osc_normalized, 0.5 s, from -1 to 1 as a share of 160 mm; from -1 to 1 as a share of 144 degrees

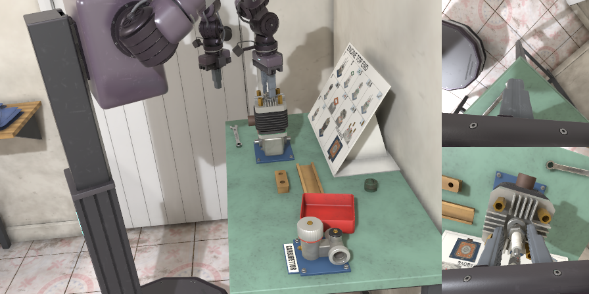R 469 11 212, 0 -1 -100, 6 100 -1, 31. L 427 321 151, 0 0 -100, 97 25 0, 0. Base. Camera -166 -1191 755, 31 83 -47, 91 -41 -11

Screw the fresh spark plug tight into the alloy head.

[0.002, -0.001, 0.001, 0.001, 0.002, 0.440, 0.44, 0.000, 0.000, 0.000, 0.000, 0.000, 0.000, 0.99, 0.000, 0.000, 0.000]
